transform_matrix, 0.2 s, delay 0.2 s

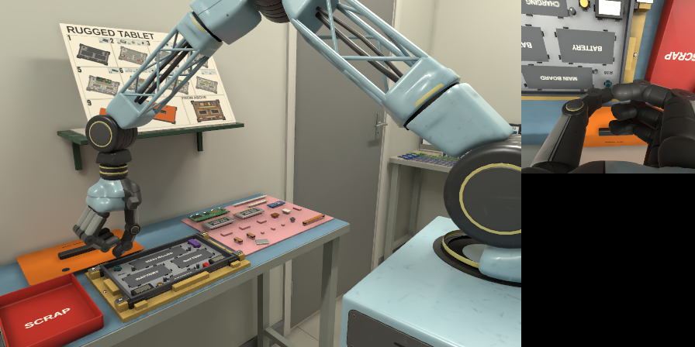R 768 239 75, 2 6 -100, 8 99 7, 0, tips 0 -2 175, 30 14 132, 0 16 133, -30 14 132. Base. Camera -9 570 461, 66 -71 -25, -73 -68 0
matrix: -0.996 0.082 0.021 0.768 0.083 0.994 0.064 0.239 -0.015 0.066 -0.998 0.075; gripper: 0.000; thumb: 0.000 -0.002 0.175; index: 0.030 0.014 0.132; middle: 0.000 0.016 0.133; ring: -0.030 0.014 0.132
base: 0.000 0.000 0.000

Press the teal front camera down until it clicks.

matrix: -0.996 0.085 -0.007 0.768 0.085 0.996 -0.008 0.237 0.007 -0.008 -1.000 0.074; thumb: 0.000 -0.001 0.176; middle: 0.000 0.015 0.132
